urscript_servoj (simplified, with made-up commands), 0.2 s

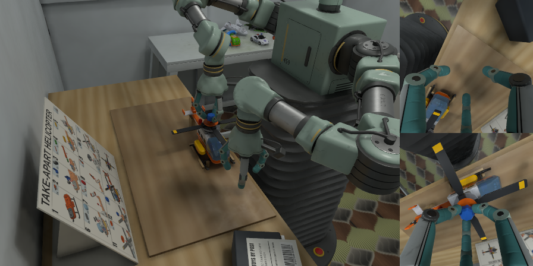R joints 111 14 -112 117 -101 79 -141, 384 -17 156, 0 0 -100, 81 58 -1, 23, tips 0 -18 146, 18 10 147, -18 10 146. L joints 81 52 -82 126 -133 115 97, 399 228 122, 0 0 -100, 48 88 0, 70, tips 0 43 145, 37 -21 145, -37 -22 145. Torso joints 355. Base. Camera 734 745 686, -31 -75 -58, -93 37 2
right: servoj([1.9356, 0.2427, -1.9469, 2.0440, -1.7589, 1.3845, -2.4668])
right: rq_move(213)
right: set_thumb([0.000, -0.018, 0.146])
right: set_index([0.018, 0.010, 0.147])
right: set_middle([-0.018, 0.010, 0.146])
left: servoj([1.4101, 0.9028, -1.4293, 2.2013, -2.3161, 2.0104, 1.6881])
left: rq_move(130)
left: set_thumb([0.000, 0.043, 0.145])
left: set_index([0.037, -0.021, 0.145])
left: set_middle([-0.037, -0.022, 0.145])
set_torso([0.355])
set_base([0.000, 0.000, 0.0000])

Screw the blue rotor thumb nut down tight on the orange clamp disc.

right: servoj([1.9101, 0.2517, -1.9179, 2.0405, -1.7845, 1.4231, -1.9614])
right: rq_move(240)
right: set_thumb([0.000, -0.013, 0.144])
right: set_index([0.007, 0.005, 0.142])
right: set_middle([-0.008, 0.005, 0.143])
left: set_index([0.037, -0.022, 0.145])
left: set_middle([-0.038, -0.022, 0.145])
set_base([0.000, 0.000, 0.0004])
